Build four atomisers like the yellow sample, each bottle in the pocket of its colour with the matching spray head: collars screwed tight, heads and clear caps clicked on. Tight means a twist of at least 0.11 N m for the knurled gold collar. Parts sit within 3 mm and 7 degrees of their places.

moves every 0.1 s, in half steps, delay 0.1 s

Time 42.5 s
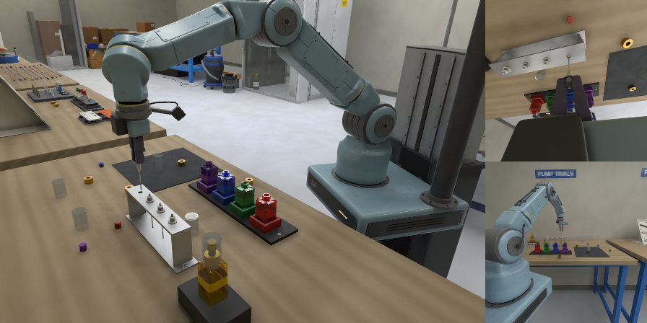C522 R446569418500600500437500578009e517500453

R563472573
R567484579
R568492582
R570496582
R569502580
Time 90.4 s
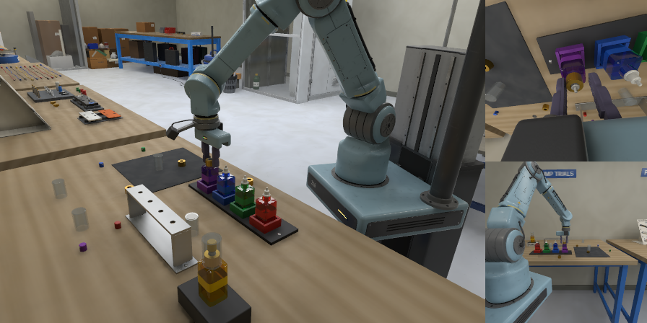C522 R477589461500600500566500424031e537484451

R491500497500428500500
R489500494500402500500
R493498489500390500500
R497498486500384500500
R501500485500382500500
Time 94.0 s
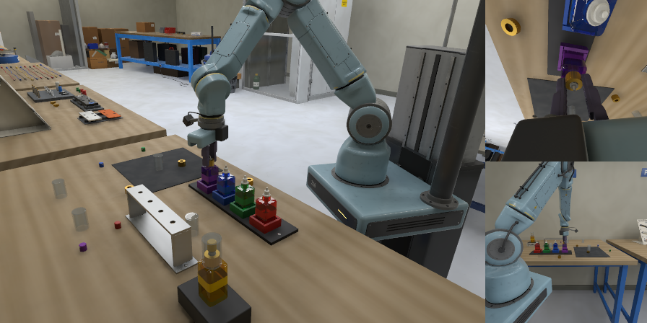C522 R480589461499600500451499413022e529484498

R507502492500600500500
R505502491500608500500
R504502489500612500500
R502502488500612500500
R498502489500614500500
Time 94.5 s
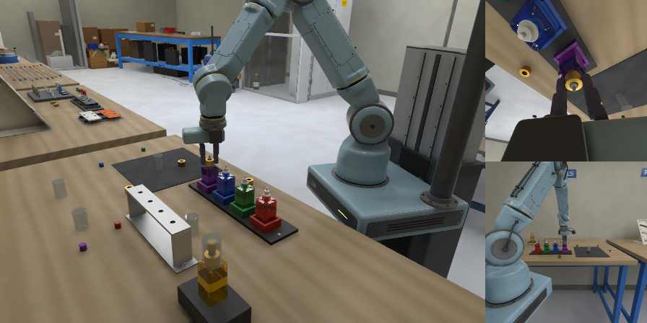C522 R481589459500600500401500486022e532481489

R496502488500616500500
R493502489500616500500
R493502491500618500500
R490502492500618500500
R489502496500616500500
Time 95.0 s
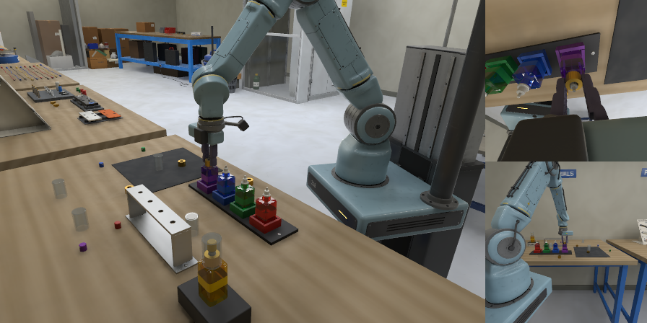C522 R480589457500600500443500582022e534480478

R488502498500616500500
R489502500502616501500
R490502505502618501500
R489502507500618500500
R492502510500618500500
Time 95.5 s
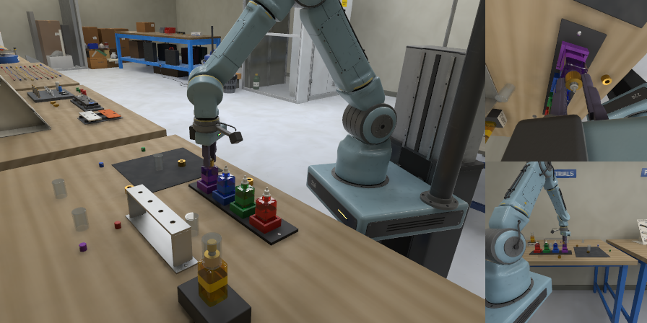C522 R477589456500600500548500588022e535481468

R494502511502616501500
R496502511503616499500
R500502513501616498500
R502502511500618500500
R504502512503616499500e506508466
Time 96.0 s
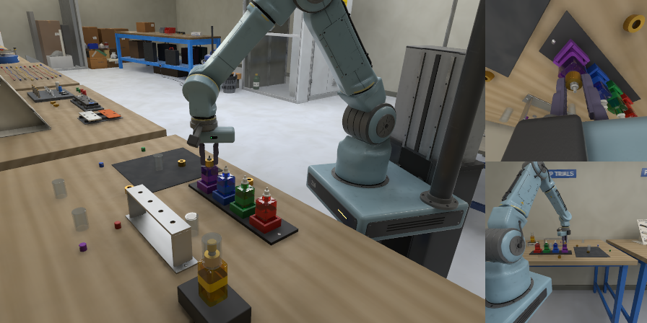C522 R476589459500600499600500495022e536482458

R505502510503596499500
R506502506500574500510
R505502504500542500509
hold
R500500500500502500500
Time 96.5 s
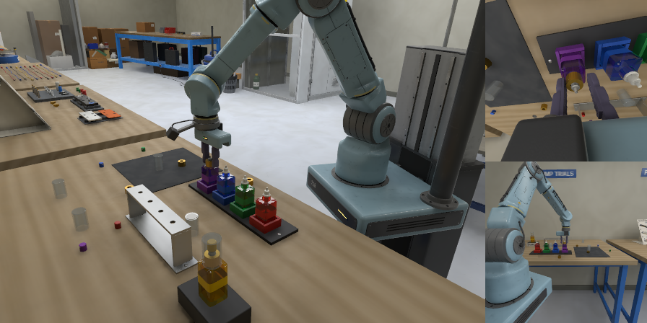C522 R477589461500600499566500425031e537484451

R500500500500498500500
R494500498500468500500
R491500497500428500500
R489498494500402500500
R493498489500390500500
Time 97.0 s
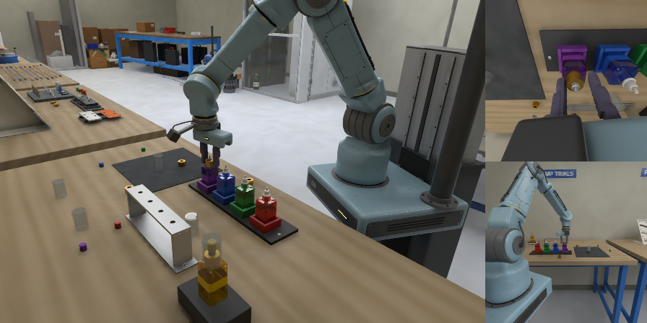C522 R476589461500600500583500444031e536484454

R497500486500384500500
R501500485500384500500
R505500487500382500500
R508500488500382500500
R510500489500382500500
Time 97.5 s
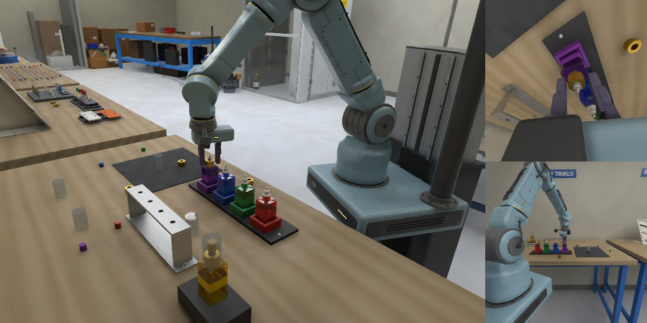C522 R475589457500600500588500547031e535482463

R512500491501384498500
R513500494501384498500
R513500498498384499500
R515500501498384499500
R515500505500382500500
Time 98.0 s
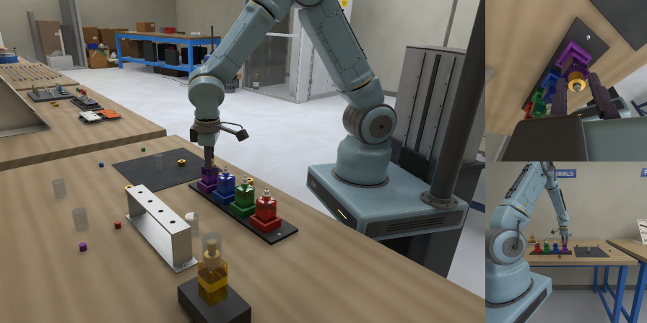C522 R479589455500600500496500600031e534480472

R513500507500382500500
R511498510500384500500
R508500513500386500500
R506500513500388500500e492504546
R502500513500388500500
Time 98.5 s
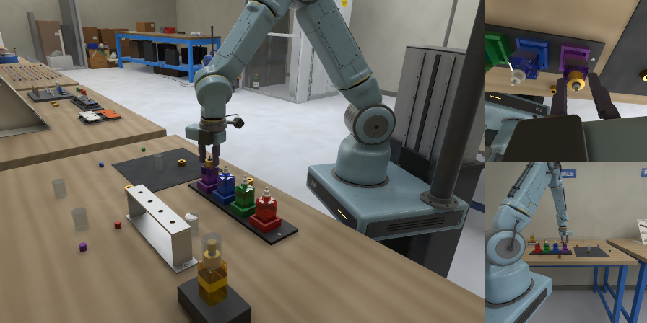C522 R482589458500600500409500541031e534480482

R499500515500388500500
R495500513501388498500
R493500513499388497500
R490500509498400499500
R490502503500420500500
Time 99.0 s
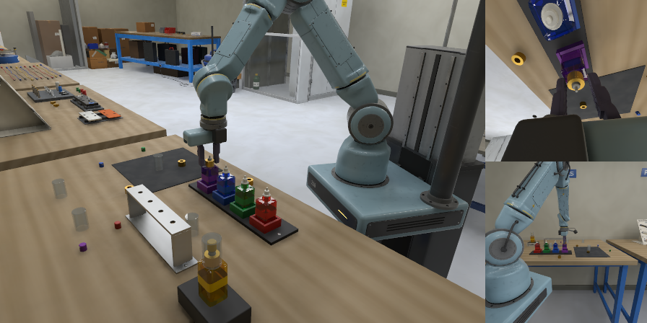C522 R481589461500600500420500439031e531482494

R492500499500450500484
R496500501500478500500
hold
hold
hold
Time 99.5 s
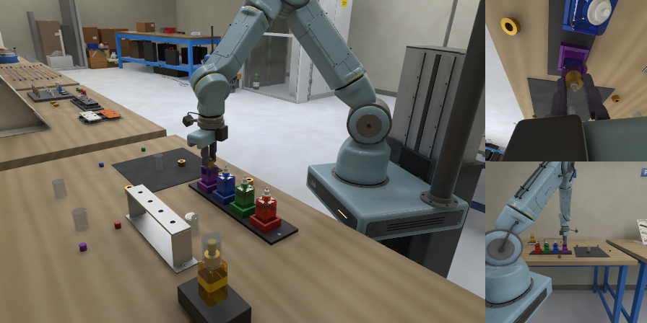C522 R480589462500600500452500412023e529484498

hold
R500500500500500500490
hold
hold
hold
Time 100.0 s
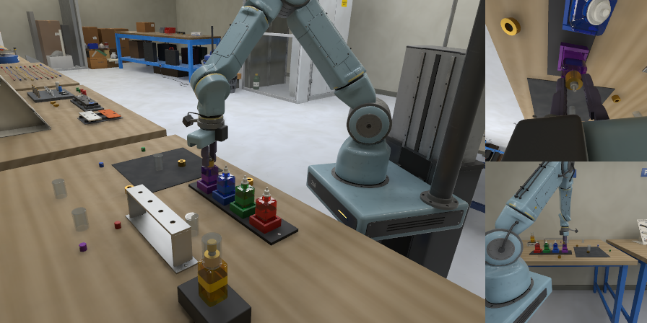C522 R480589462500600500451500413022e529484498

hold
R503502497500540500500
R506502494500580500500
R508502490500602500500
R506502489500608500500
R504502489500610500500
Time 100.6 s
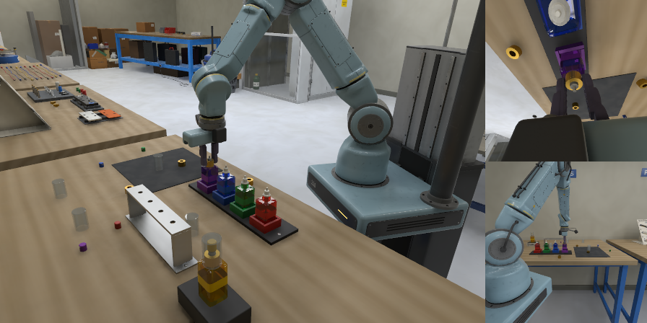C522 R481589461500600500416500446022e531482493

R502502488500612500500
R500502487500616500500
R496502488500616500500
R493502489500616500500
R493502491500618500500
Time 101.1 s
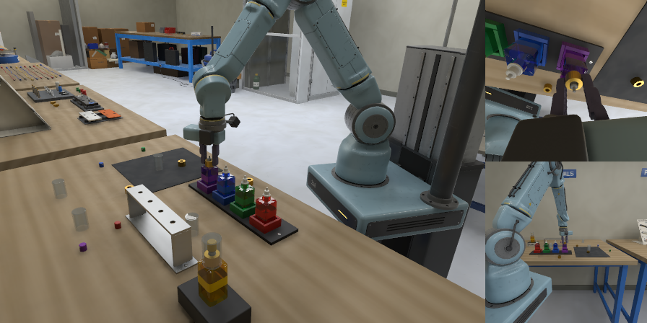C522 R481589458500600500413500549022e533480482

R489502494500618500500
R489502496502618501500
R488502498502618501500
R489502502500616500500
R490502505500616500500
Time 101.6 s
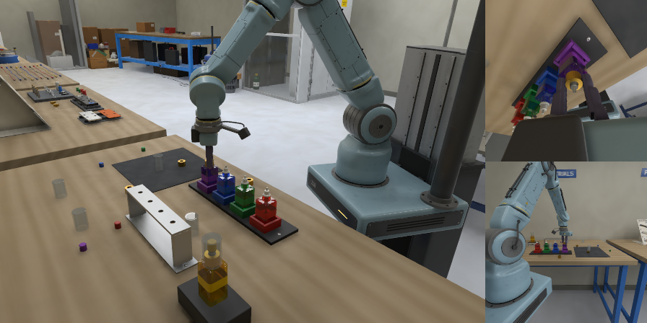C522 R478589456500600500507500600022e534480472

R489502507502616501500
R491502507502616501500
R494502511502616501500
R496502511500618500500
R500502513501618498500e504506472
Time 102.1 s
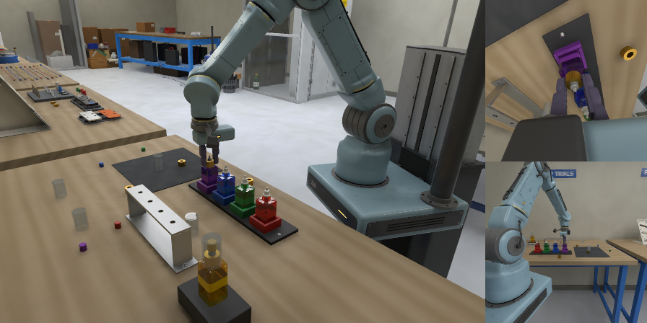C522 R476589458500600500592501539022e535482462

R502502511501618498500
R506502513503616499500
R506502508502600501500
R506502506500576500500
R505502504500546500500
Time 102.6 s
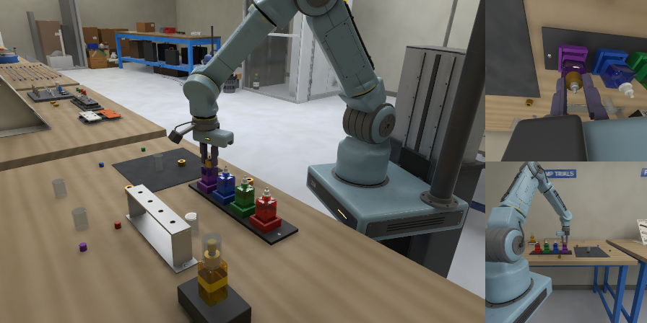C522 R476589461500600500580500439022e537484453

hold
R500502500500504500500
hold
R500502500500502500512
R500500500
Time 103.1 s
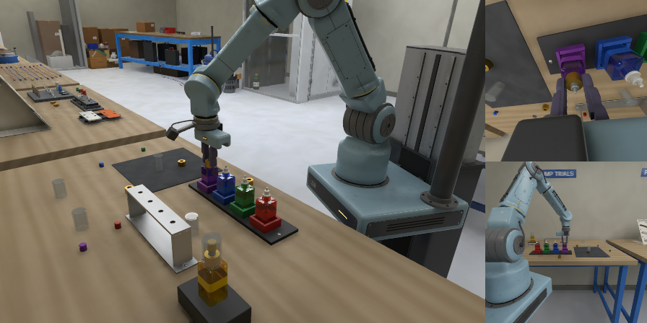C522 R477589461500600500566500425022e537484451

R499498502
hold
hold
hold
R497486501
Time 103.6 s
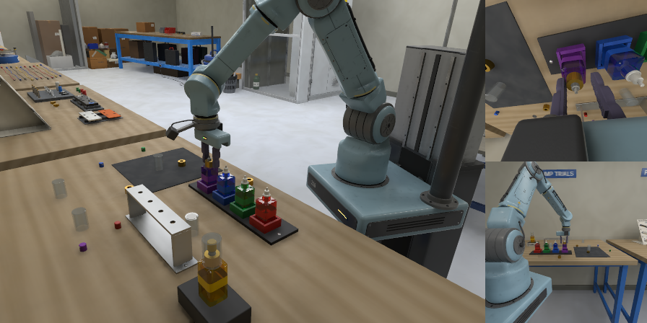C522 R477589461500600500565500424034e537484451

R496470505
R495460507500496500500
R494462511500488500500
R484474522500468500500
R474488537500448500500
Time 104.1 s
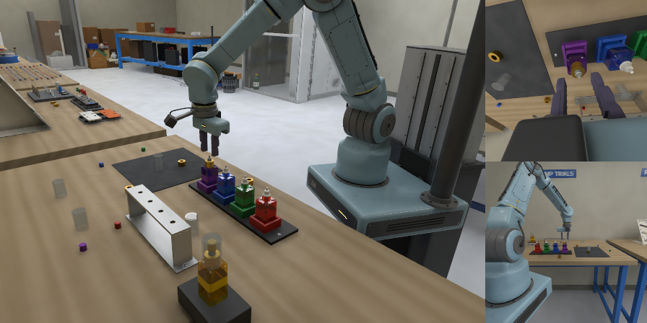C522 R475581463500600500571500429034e540481454

R467502550501426498500
R463512555501408498500
R462520554498402499500
R464524553498400499500
R464526553500396500500
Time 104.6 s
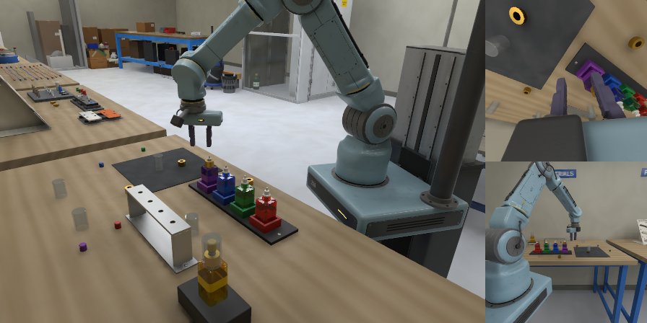C522 R466583477500600500600500500034e532483466

R465530551500394500500
R467536550500392500500
R469540546498390499500
R473540541498390499500
R478540532499390502500
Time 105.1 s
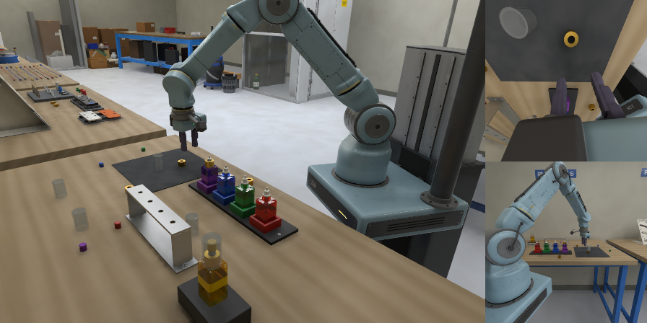C522 R457593491501600500552500586034e521490483

R484538522499396502500
R491532514500410500500
R495524507500434500500
R499514502499458502500
R500508500500478500500
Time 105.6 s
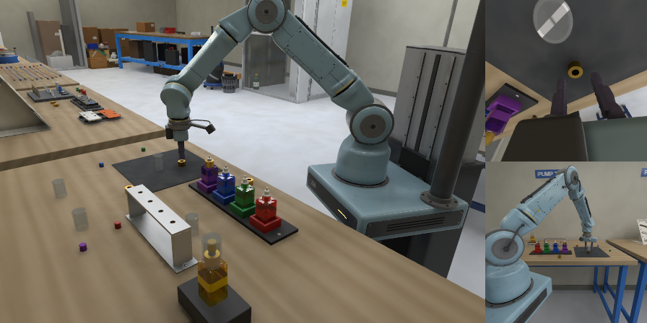C522 R453601495500600500473500596034e515496495

R500504500500492500500
hold
hold
hold
R502508501
R501518503
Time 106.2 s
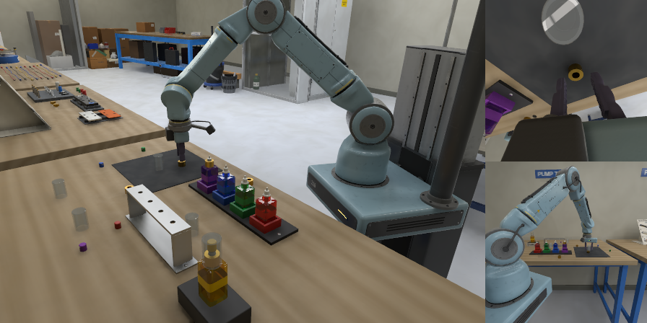C522 R453602496500600500467500594034e515497496

R501522503
R499518502
R499514502
R499510502
R499506502
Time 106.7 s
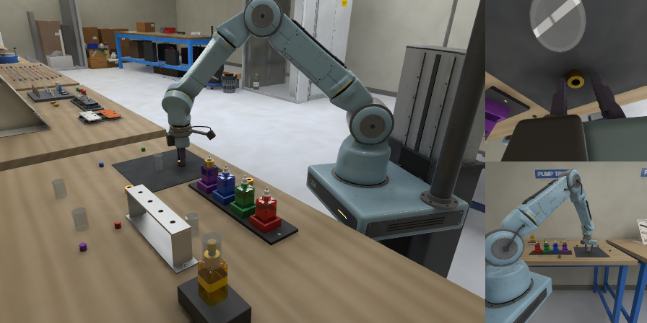C522 R454607496500600500467500594034e513499497

hold
hold
R500498500500500500481
hold
hold
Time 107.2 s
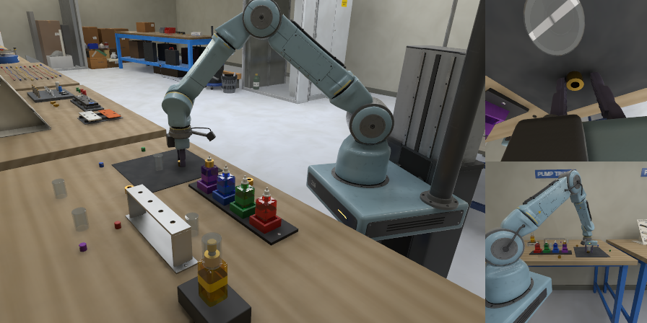C522 R453607496500600500467500594032e512500497

hold
hold
hold
R500500500500500500490
hold
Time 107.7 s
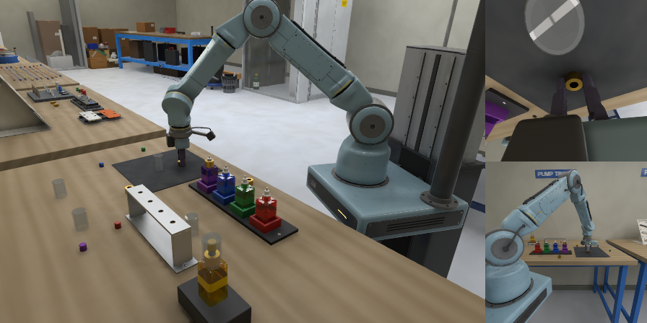C522 R453607496500600500467500594022e512500497

hold
hold
hold
R501486498
R504470495500496500500
R516450480500484500500
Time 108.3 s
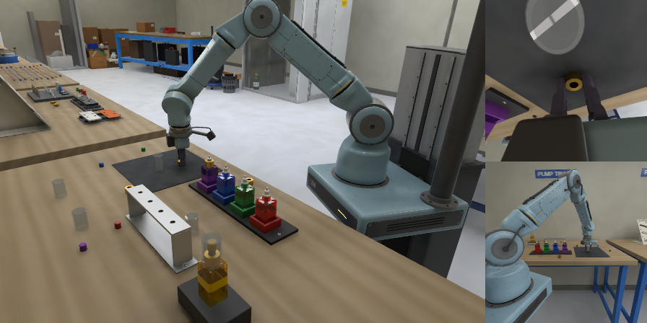C522 R453606496500600500467500594022e513499497

R528440463500468500500
R540436446500448500500
R548442438500428500500
R551446433501408498500e549458500
R552450432501396498500
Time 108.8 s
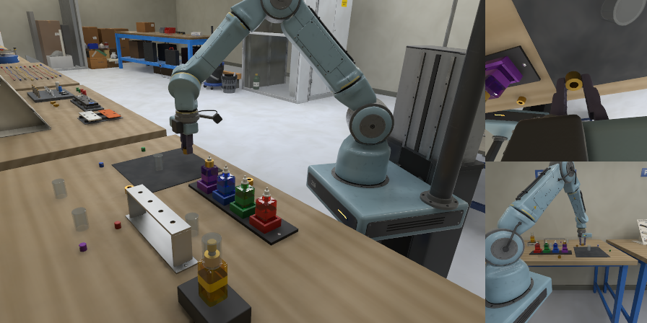C522 R462591485499600500433500574022e524487494

R553456430500392500500
R554460426498390499500
R557464425499388497500
R556470427501390498500
R556478427500392500500
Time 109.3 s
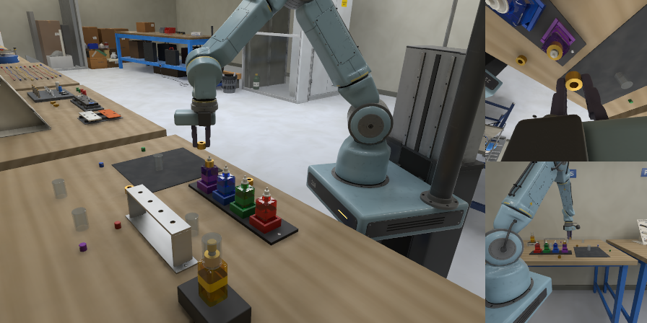C522 R477579465500600500402500481022e536479493

R553486430498396499500
R545500440499412497500
R533512456501432498500
R520518473500452500500
R508516488498472499500
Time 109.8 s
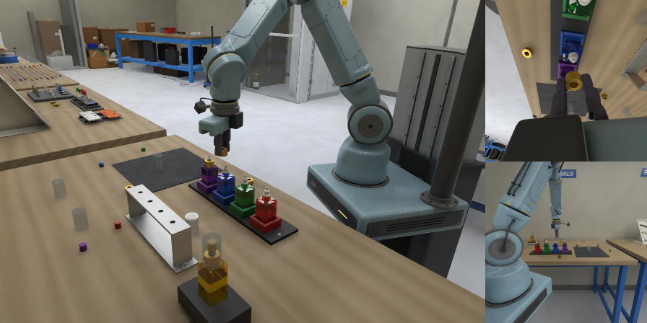C522 R490577448500600501453500412022e539477491

R501510498498486499500
R498506499
R500502500
hold
hold
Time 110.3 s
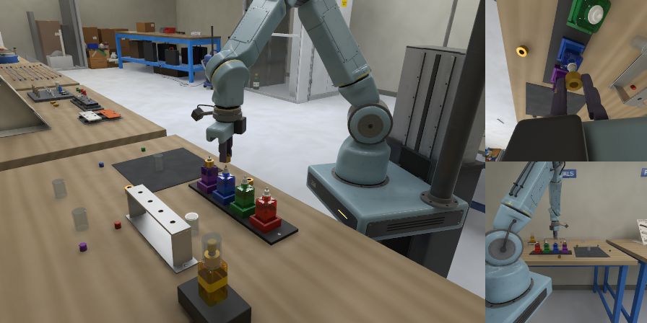C522 R491579447500600500466500406022e537478492

R500510500
R500520500
R500526500
R502526501
R502524501
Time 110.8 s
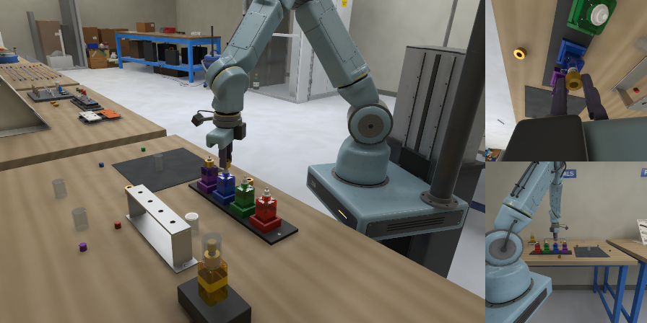C522 R491584447500600500465500406022e535479491

R500518500
R498512499
R500508500
R500506500
R500506500
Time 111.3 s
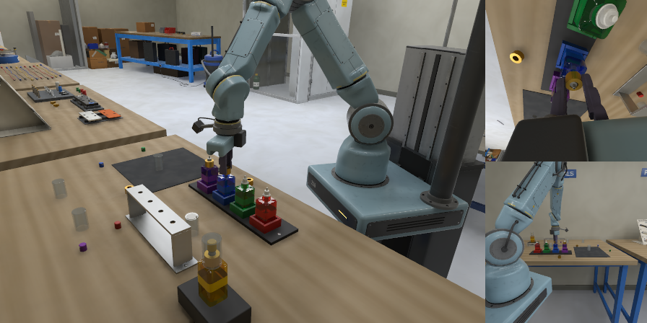C522 R491588447500600500466500406022e532481491

hold
hold
hold
R503502499500540500500
R507502498500580500500
R508502496500600500500
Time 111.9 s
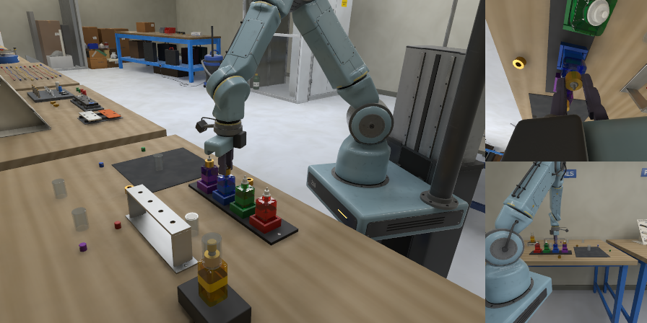C522 R492588447500600499447499415022e532481489

R506502494500608500500
R505502491502612501500
R505502491502614501500
R501502490500612500500
R499502491500610500500
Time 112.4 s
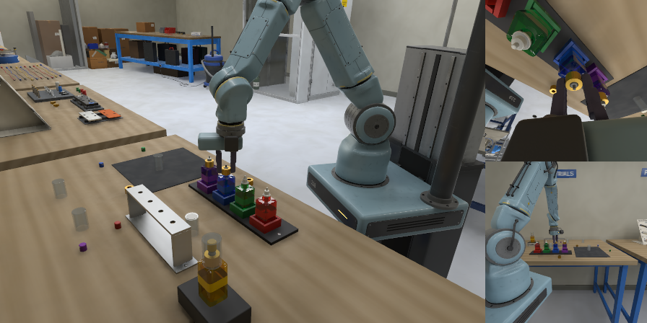C522 R493588444500600500400500502022e537478480

R497502490500614500500
R494502492500618500500
R492502493500618500500
R491502495502618501500
R491502497502618501500
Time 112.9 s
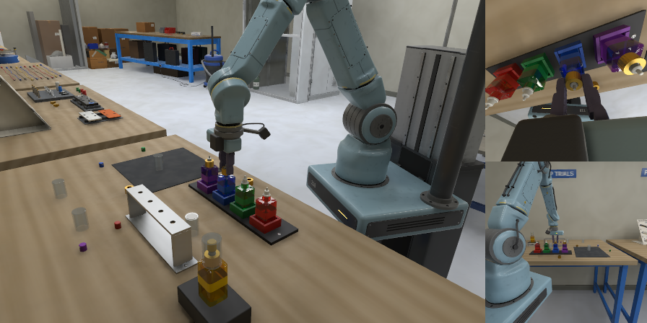C522 R492588442500600499456500590022e540477470

R490502499500616500500e503504473
R490502503500618500500
R490502505503618499500
R491502507503618499500
R493502508502618501500
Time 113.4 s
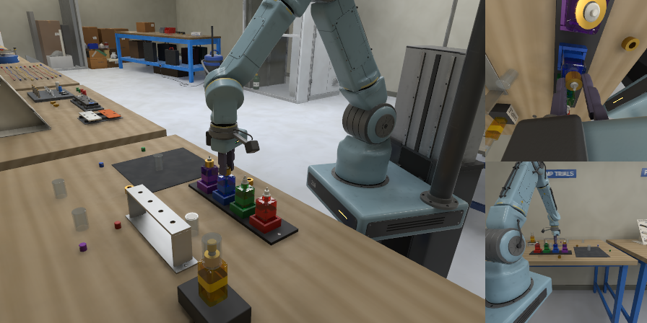C522 R489588442500600500561500579022e542478462

R496502511500618500500
R498502512501618498500
R500502511501618498500
R502502511502616501500
R505502510502600501500
